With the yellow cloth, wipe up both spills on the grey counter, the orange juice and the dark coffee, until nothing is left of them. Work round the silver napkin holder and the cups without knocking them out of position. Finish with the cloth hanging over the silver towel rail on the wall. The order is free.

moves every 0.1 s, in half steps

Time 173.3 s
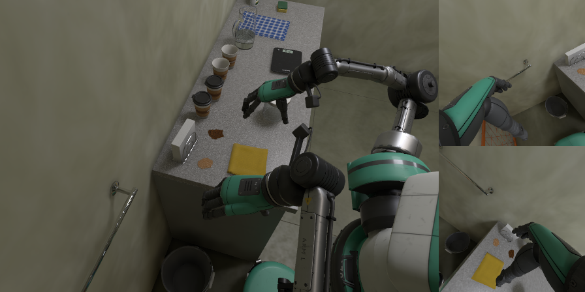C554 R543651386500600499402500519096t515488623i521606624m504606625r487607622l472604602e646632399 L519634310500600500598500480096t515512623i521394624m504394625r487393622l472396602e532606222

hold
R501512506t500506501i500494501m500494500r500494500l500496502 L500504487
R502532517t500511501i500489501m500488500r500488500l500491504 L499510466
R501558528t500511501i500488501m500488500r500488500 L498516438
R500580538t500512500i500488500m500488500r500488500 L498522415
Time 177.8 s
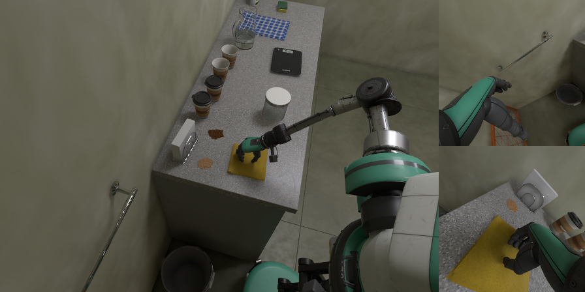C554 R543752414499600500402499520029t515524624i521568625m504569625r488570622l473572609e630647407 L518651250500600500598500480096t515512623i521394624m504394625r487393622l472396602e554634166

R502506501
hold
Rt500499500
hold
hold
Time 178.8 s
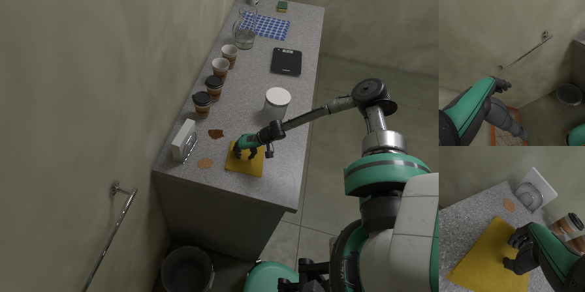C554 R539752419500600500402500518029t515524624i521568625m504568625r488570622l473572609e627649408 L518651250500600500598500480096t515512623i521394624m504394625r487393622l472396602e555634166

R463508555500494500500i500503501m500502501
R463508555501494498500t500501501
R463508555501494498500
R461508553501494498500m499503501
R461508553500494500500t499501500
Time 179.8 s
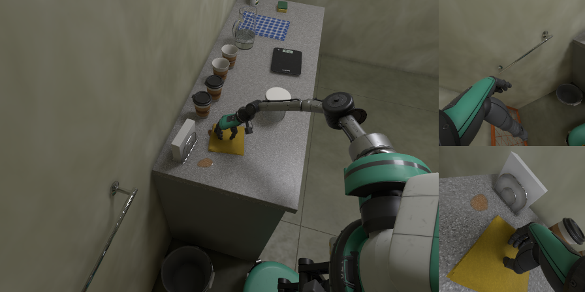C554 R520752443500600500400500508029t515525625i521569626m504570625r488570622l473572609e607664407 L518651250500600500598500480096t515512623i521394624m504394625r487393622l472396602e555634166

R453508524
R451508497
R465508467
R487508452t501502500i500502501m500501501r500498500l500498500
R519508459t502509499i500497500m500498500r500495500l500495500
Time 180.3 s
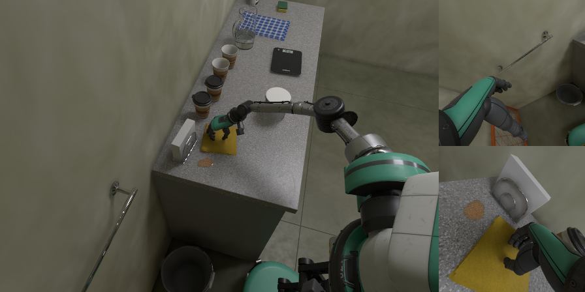C554 R511752441500600500400500507029t514525624i521569625m504570625r488569622l473571609e601667406 L518651250500600500598500480096t515512623i521394624m504394625r487393622l472396602e554634166

R542508482t503517496i500492498m501495499
R545508514t502517495i500489497m501494498r500496500l500496500
R527508537t501508498i500492499m500496499r500497500l500497500
R496506545t500498501i500498500r500497500l500497500
R469506529t499493503i500502501r500497500l500497500
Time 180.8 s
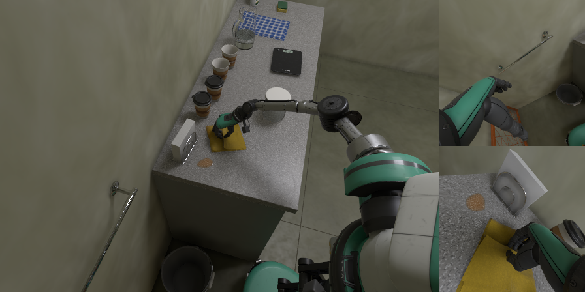C554 R516752446500600500400500506007t516539621i521559623m504563623r488563622l472565609e604666406 L518651250500600500598500480096t515512623i521394624m504394625r487393622l472396602e555634166

R461508498m500501501r500497500l500497500
R471508469t500495502i500504502
R493508454t500496502r500498500l500498500
R516508457t501496502
R536508483m500500501
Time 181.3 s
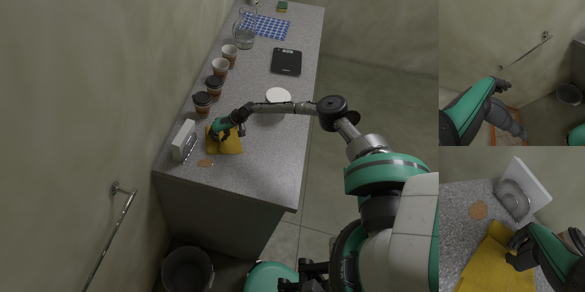C554 R513752439500600501400500507013t515535623i520561624m504564624r488560622l472562609e603666406 L518651250500600500598500480096t515512623i521394624m504394625r487393622l472396602e554634166

R543510513r500499500l500499500
R525510540
R500510548m500499500r500499500l500499500
R471510531r500499500l500499500
R459510504
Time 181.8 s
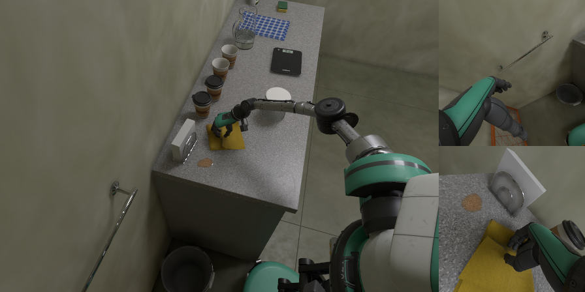C554 R515752446500600500400500507014t516532624i521561624m504563624r488559622l472561609e601668405 L518651249500600500598500480096t515512623i521394624m504394625r487393622l472396602e554634166

R467510471500504500500
R483510454500508500500t500501500
R494510459
hold
hold
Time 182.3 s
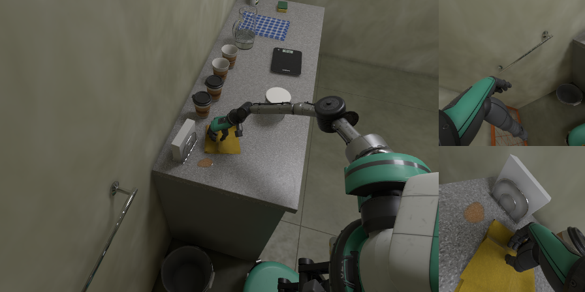C554 R510752440500600500401500511015t513532624i520561624m504563625r488558622l472560609e601667406 L518651250500600500598500480096t515512623i521394624m504394625r487393622l472396602e554634166

Rr500499500
hold
R501510496
R499510479498502499500
R494508452497506500500
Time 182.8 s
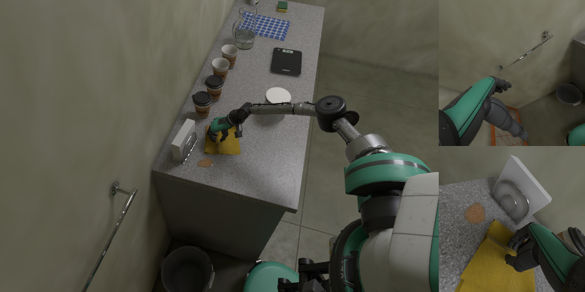C554 R510752439501600500401501512015t513532624i520561624m504563625r488557622l472560609e602666406 L518651250500600500598500480096t515512623i521394624m504394625r487393622l472396602e555634166

R488508435497510500500
R484508432499512502500
R483508434500512500500
R480508434498512499500
R478508434498512499500
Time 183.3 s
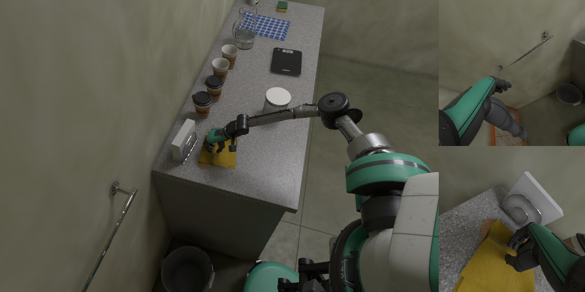C554 R506752423500600500403500522015t513532624i520562625m504563625r488557622l472560609e604664407 L518651250500600500598500480096t515512623i521394624m504394625r487393622l472396602e554634166

R476508436497512500500
R472508438497512500500
R471508439498512499500
R478508440500510500500
R491508440500506500500
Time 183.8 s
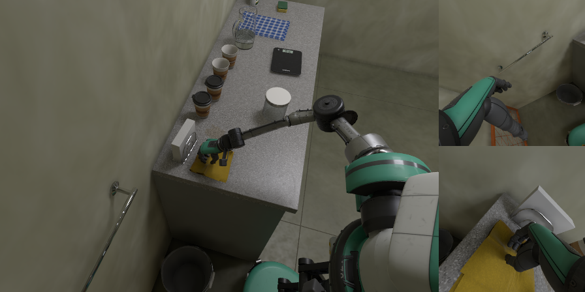C554 R501752409500600500405500532015t513532624i520562625m504563625r488557622l472560609e600666406 L518651250500600500598500480096t515512623i521394624m504394625r487393622l472396602e554634166

R513508457
R539508480
R545508510
R535510537
R507510546
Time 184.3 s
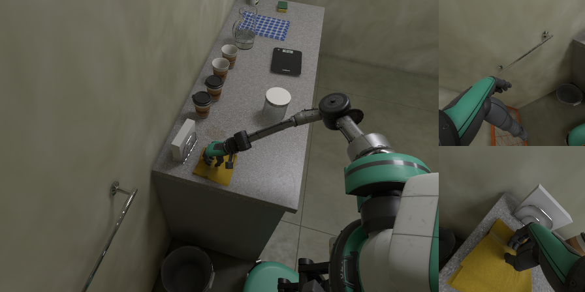C554 R506752409499600499405500532014t517533624i521563625m504563625r488557622l472560609e605664407 L518651249500600500598500480096t515512623i521394624m504394625r487393622l472396602e554634166

R477510543
R461510515 L498500503
R462510480
R483510456
R508510451500500500500
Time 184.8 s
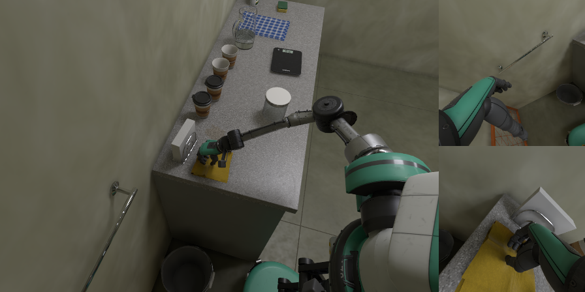C554 R500752408500600500405500532017t512531624i520563625m504563625r488557622l472560609e600667406 L518651250500600500598500480096t515512623i521394624m504394625r487393622l472396602e554634166

R532508469
R548508497 L500500500
R539508528
R516508548
R488510544
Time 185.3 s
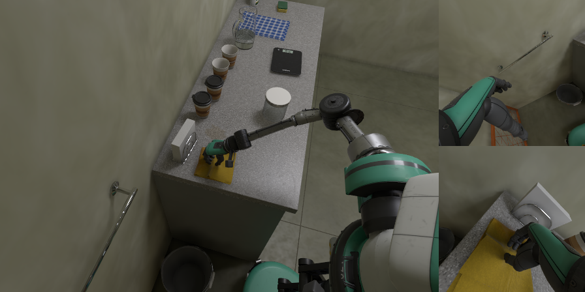C554 R506752410500600499405500533015t517533624i521562625m504563625r488557622l472560609e605665407 L518651249500600500598500480096t515512623i521394624m504394625r487393622l472396602e555634166

R469510524
R462510490 L498500503
R467510464 L496500502
R493508454
R525508461
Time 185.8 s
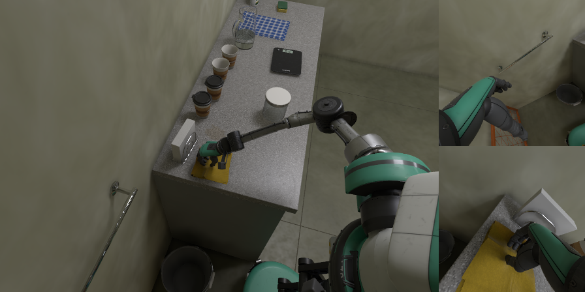C554 R500752407500600499406500533017t512531624i520562625m504563625r488557622l472560609e600667406 L518651250500600500598500480096t515512623i521394624m504394625r487393622l472396602e554634166

R544508489
R546508518
R526508541
R497510549
R473510532
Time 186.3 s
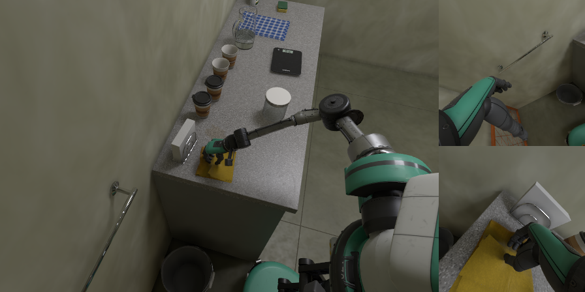C554 R505752412500600499405500533016t517531624i521562625m504563625r488557622l472560609e605665407 L518651249500600500598500480096t515512623i521394624m504394625r487393622l472396602e555634166

R463510499
R469510471
R484508455
R511508460
R537508478
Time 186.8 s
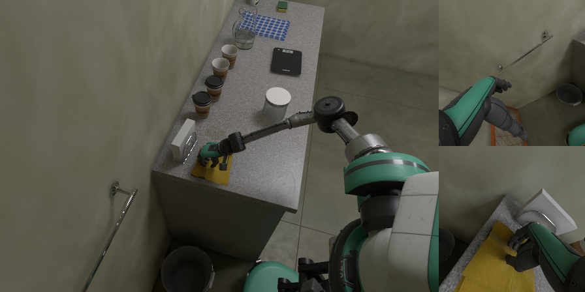C554 R502752405500600500405500533016t513532624i520564625m504563625r488557622l472560609e601667406 L517651250500600500598500480096t515512623i521394624m504394625r487393622l472396602e554634166

R547508508
R536508535
R507510546
R477510543
R461510515
